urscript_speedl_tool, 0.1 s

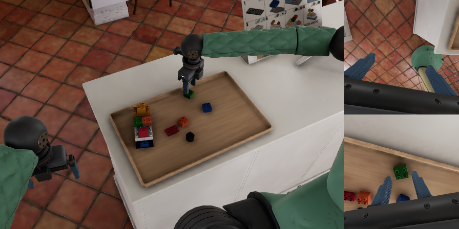R 79 974 873, -1 100 0, 58 1 82, 43. L -309 803 387, 0 100 0, 97 0 26, 110. Base. Camera 1033, 1 80 60, 100 -1 0

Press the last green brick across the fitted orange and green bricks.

speedl(in_tool([0.000, 0.000, 0.000, 0.00, 0.00, 0.00]), a=5) # right
rq_move(154) # right
speedl(in_tool([0.000, 0.000, 0.000, 0.00, 0.00, 0.00]), a=5) # left
rq_move(0) # left
set_base([0.000, 0.000, 0.00])
